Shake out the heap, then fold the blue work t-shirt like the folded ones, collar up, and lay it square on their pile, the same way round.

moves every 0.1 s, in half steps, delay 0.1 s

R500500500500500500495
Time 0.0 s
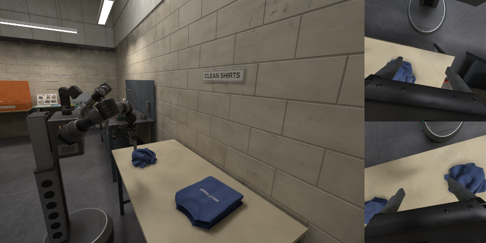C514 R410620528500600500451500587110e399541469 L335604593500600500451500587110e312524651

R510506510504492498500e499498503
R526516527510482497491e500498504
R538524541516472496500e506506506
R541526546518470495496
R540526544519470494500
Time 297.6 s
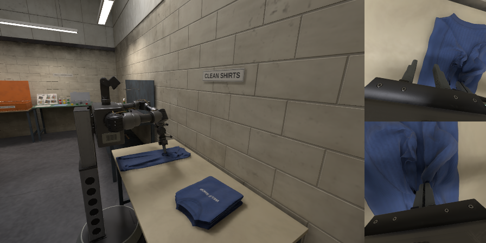C514 R457673619519597483547476415003e452573580 L452654660525596513549499413041e392565686

hold
L501500497
hold
hold
hold
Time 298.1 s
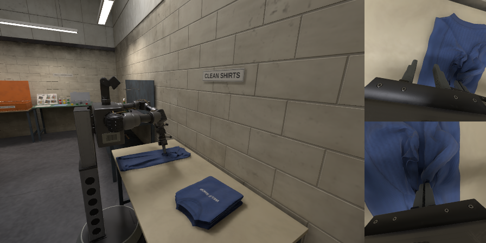C514 R457673619519597483547475415003e452574580 L452655660525596513549500413041e392565686

hold
R498498501 L497498499503514501500
L494498501505528502500
R496500502 L490498503506536503500
R496500502 L490498503505536504500
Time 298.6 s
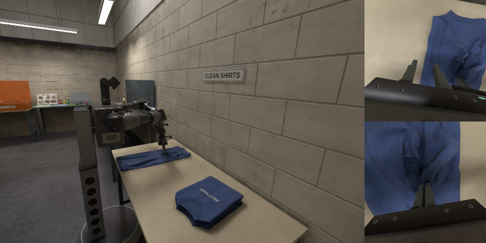C514 R457673619519597483547475415003e451574580 L451654660526596512536503407041e391564687

R497500504497500499500 L492498502505536504500
R497500504 L491498500506536503500
L491498500506538503500
R496500502 L490498503505538502500
L490498503504536503500
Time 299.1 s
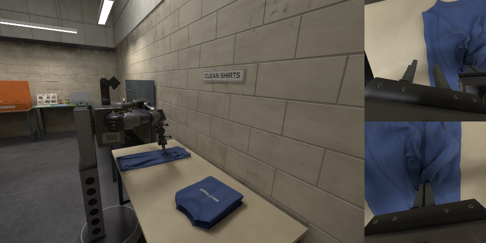C514 R456673620519596481547474416003e450574582 L449654660526596509505508400041e388562689

R497500504 L492498502505536504500
R497500504 L491498500506536503500
L491498500506536503500
R498500501 L489498501506536503500
R496500502 L490498503505536504500e493486504
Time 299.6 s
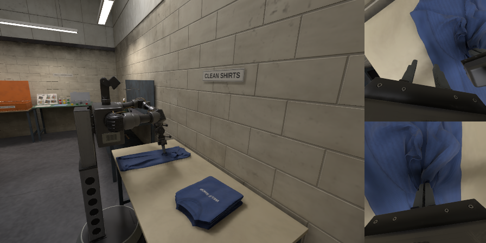C514 R456673620519596481547474416003e449574582 L447654661526596506474512404041e386561691

R496500502499500498500 L490500503505536504500
R496500502 L492498502506536503500
R497500504 L491498500506538503500
L489498501506538503500
R498500501 L489498501505536504500
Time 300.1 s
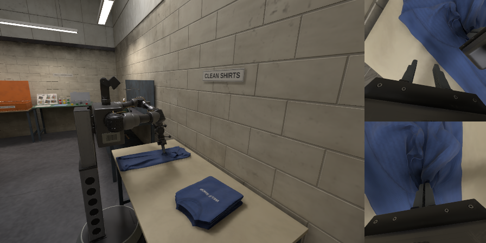C514 R455673621520596481547474416003e448575583 L444653661524597503445516418041e384558692

R498500501 L490498503504536503500
L490498503504536503500
R498500501 L490498503506536503500
R498500501 L489498501506536503500
R496502502 L491498500506536503500
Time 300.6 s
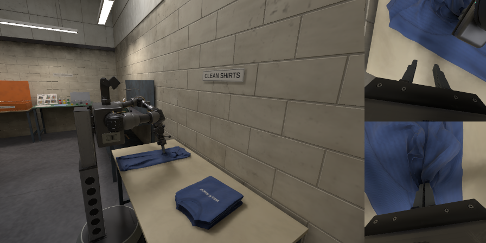C514 R455673621520596481547474416003e448575583 L442653662522598500423517439041e383556693

R498502501497500499500 L489498501505536504500
L490498503506536503500
R498500501 L490498503505532502500
R498500501e494494506 L494498501504522503500
R498500501e494494506
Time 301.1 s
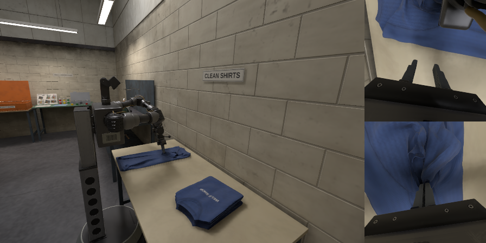C514 R454674622520596480547473416003e446575584 L440653663519598498409517463041e382555693

Re496492500
hold
R500500500
hold
hold
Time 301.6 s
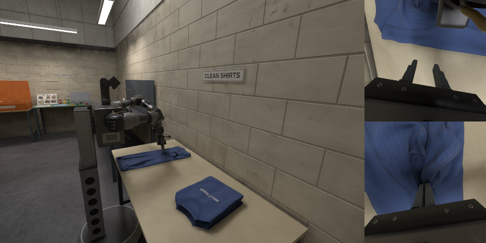C514 R454674622520596480547473416003e446574585 L440653663519598499408517464041e382554693

R500510496 L479500528499498503500e480492513
R499520494503498501510 L455502555500496504500
R496518497 L434502559499494507500
R496506505500500500521 L428502535499494507500
R496498505500500500500 L430500509499494507500
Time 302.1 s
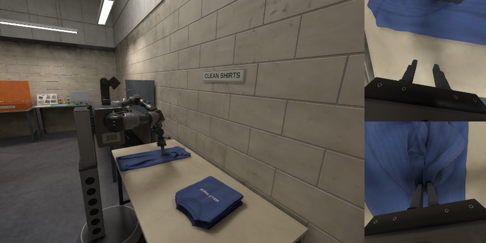C514 R454677622520596481548474416024e446576584 L429653672515599499409513461041e373553699

R498494501 L434500488501496506500
R497478499505500502500 L442502473501496506500
R496462500507500505504 L447502461499494507500
R498450501513500507500 L452502449499494507500
R504448495516502507504 L452500442500494509500e524492485
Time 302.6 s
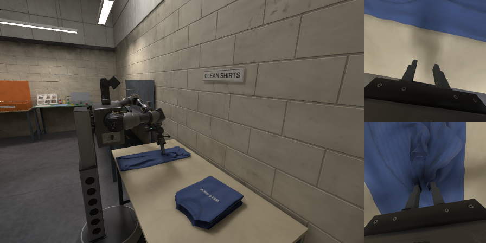C514 R453670622518597485548479415028e450571581 L415653665510600499410509457041e369553701

R526448481521504509500 L457502435500496509500e534490479
R549448464525504509503 L464502431500494509500
R568456454525504509500 L472502424499494507500
R578462450523504505503 L475500420499494507500
R584472454515506503500 L476500419499496507500
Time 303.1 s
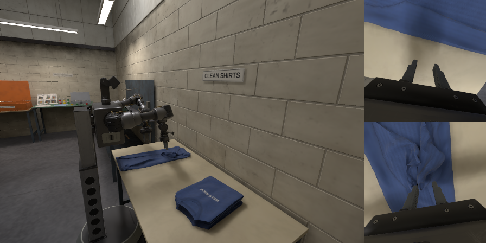C514 R465659614512599504546498411038e470561559 L406654648504600500412503452041e380552694

R582480462508508498500 L481500428499496507500
R555490476 L488500454
R525496491 L495500482
R503498501500500500500
hold
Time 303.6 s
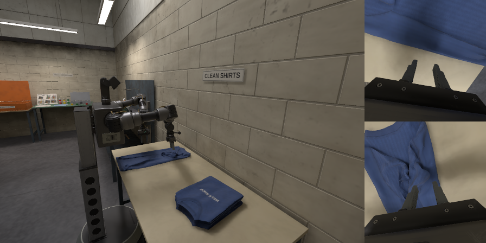C514 R476656609513599507543501410038e475560550 L404654638500600500413500451041e388552688

hold
hold
hold
R501500497 L502500499
hold
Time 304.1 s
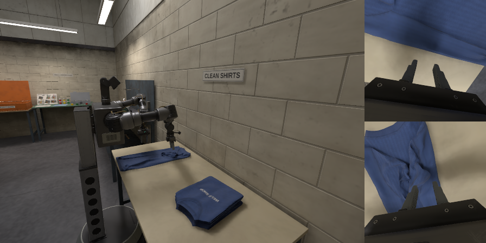C514 R476656609513599507543501410038e475560550 L404654638500600500413500451041e388552688

hold
hold
R486500483501514502500 L497502495
R468500467502530504500 L492506490
R458500457501540506500e512500475 L492508489
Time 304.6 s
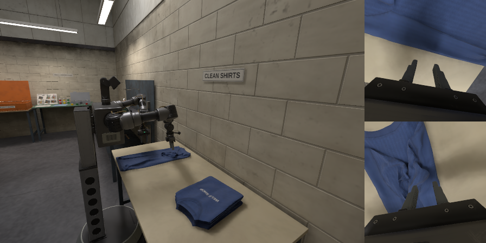C514 R474656606512599507535502406038e476560548 L403654638501600500413500451041e389552687

R456500458501540506500 L492508489
R456498458499540507500 L492508489
R454500461499540507503 L492508489
R452500462502540508500 L492508489
R451502465502540508500 L492508489
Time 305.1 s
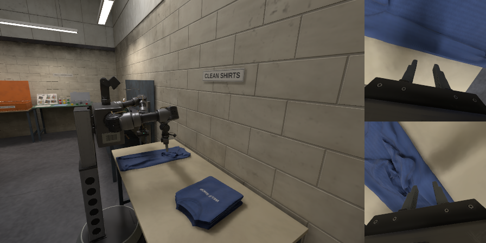C514 R463656596509600504501504400038e478561543 L401656635501600500413500451041e391555685

R451500465501540506500 L492508489
R449500466499540507500e501502497 L492508489
R450500471501540506500e498488501 L492508490
R451502472498540505500e496482509 L492508490
R451502472498540505500e493490513 L492508490
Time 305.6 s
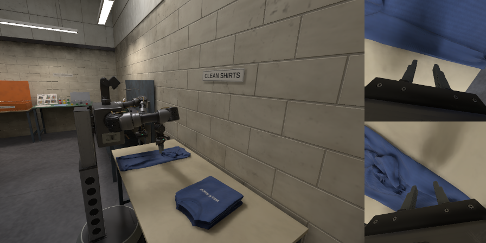C514 R451656588505600503468505405041e479560542 L400658632500600500413500451041e393557684

R451504472498540505500 L492508490
R450508475500540504500 L492508490
R450510475499540503500 L492508490e511502487
R451512477499540503500 L492508490
R448512476499540503500 L492508490
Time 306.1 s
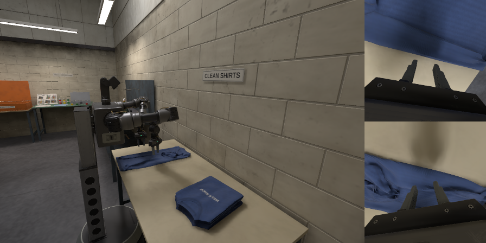C514 R439658582503600501438503422041e478563545 L398660630500600500413500451041e395558681

R447514479500540504500 L492506489
R446516480498540505500 L492508489
R446516481498540505500 L492508490
R446516481499538503500 L493508492
R465510487498524501500 L495504496
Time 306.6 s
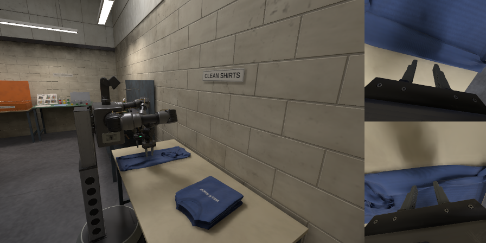C514 R426662577500600501415500447041e475568552 L396662628500600500413500451041e397560679

R484504495
hold
R500500500501500502500
hold
hold
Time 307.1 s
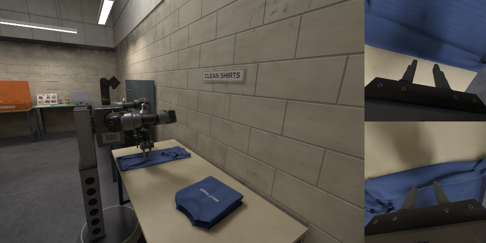C514 R424662577500600500413500451041e474569553 L396662627500600500413500451041e398561679

hold
hold
R498500501 L498500501
hold
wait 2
B497500500
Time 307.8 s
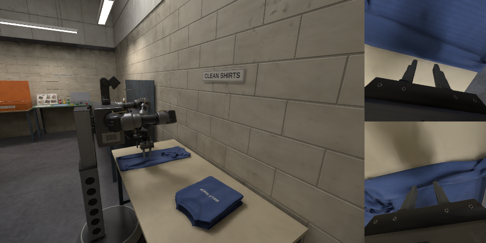C514 R424662577500600500413500450041e474569553 L396662627501600500413500451041e398561679

B487500500
B473500500
B459500500
B448500500
R494496497 B441500500
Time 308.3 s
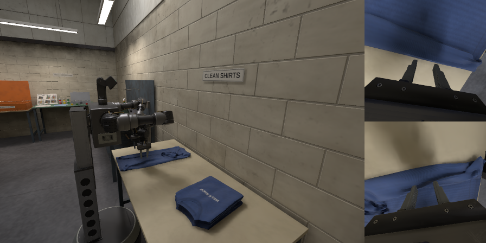C514 R413663571499600500413499450041e461569545 L385663621500600499413500451041e384561671

B437500500
B438500500
B444500500
B452500500
B463500500
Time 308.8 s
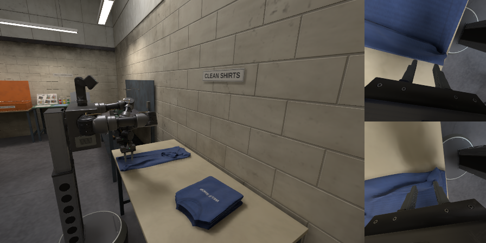C514 R386662554500600500413500450041e435569530 L358662605501600500413501451041e358561656

B477500500
hold
hold
hold
hold
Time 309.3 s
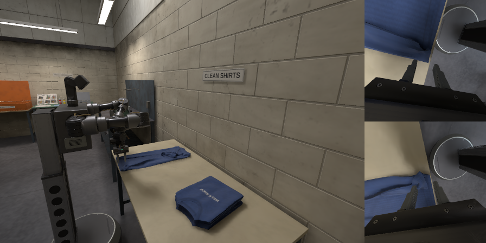C514 R379662551500600500413500450041e430569527 L351663601500600500413500451041e353561653

hold
hold
hold
hold
R497528506e495512512 L500528500
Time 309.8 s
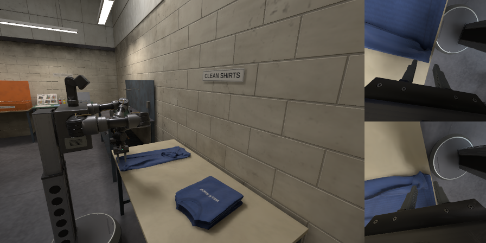C514 R379662551500600500413500450041e430569527 L351662601501600500413500451041e353561653

R492556511e489536517 L496556500
R491574516e484558520 L493574499
R493572517e488564511 L496570502
R494560510e489556506 L497560499
R497542504e492538502 L499542498500500500500
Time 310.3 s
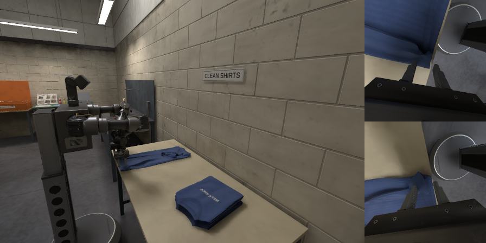C514 R378676554499600500413500451041e427581530 L350676601500600500413500451041e353575653

R498528501e496524500 L499530498
R499522498e495522498 L498522501
R500514500e498516496 L498514501
R500512500498500501490 L500508500501500502489
R503512501 L504508503
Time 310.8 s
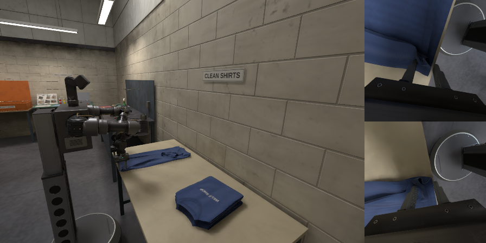C514 R377681554500600501413501450041e426584530 L350681601501600500413501451041e353579653

R506512503498500501490 L506508503499500503481
R505510502498500501490 L506508506
R508510502498500501490 L505508504497500504490
R505510502497500504489 L507508505
R508512502497500504490 L505508504499500503494
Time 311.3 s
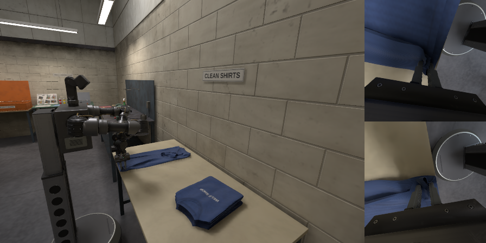C514 R379681555501600501413502451014e427584530 L352681602500600500413500451011e353579654

R508512502497500504494 L507508505500498500495
R508510502498502501495 L507508505
hold
R504512500498500501500
hold
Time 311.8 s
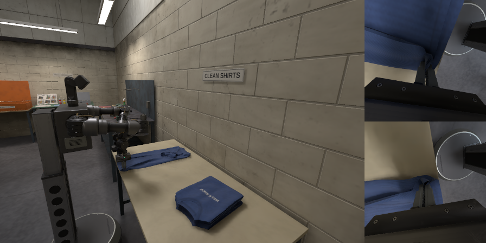C514 R380681556501600501413501451003e427584529 L353681603500600500413500451004e352578654

hold
hold
R504488500 L505486504
R505464502 L505462504
R504446503 L505444502
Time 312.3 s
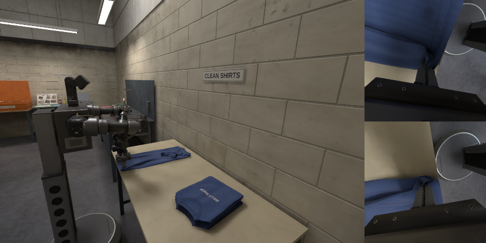C514 R381678556500600500413500451003e428581529 L354678603500600500413500450004e352576654

R500438500 L500438500
R499436498 L499436498
R501438497 L500438500
R503440496 L504438498e498436496
R503440496 L504440498e498436492
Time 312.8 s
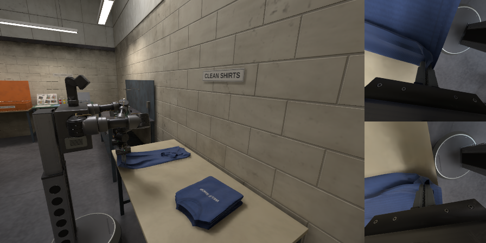C514 R381663555500600500413500451003e429569528 L354663603500600500413500450004e352561655

R503438496 L503440496
R502442495e500440491 L501442497
R500464496 L500462500
hold
R500498500
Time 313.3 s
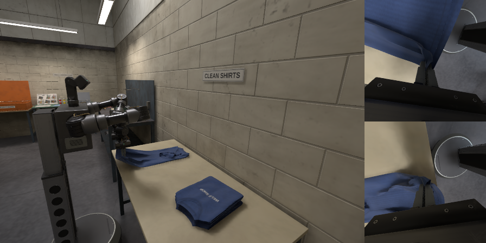C514 R381652555500600500413500451003e429558527 L354652603500600500413500450004e350550654

R501500502
hold
L499500498
hold
L499500498
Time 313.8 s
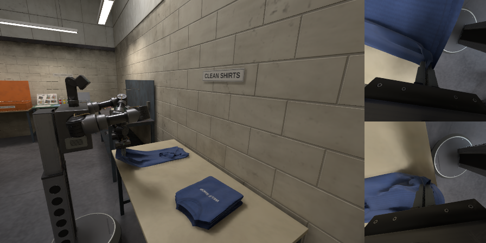C514 R382652555500600500413500451003e429558527 L355652603500600500413500450004e350551654

hold
hold
hold
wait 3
R503476501 L502476499
R504452500 L504452500
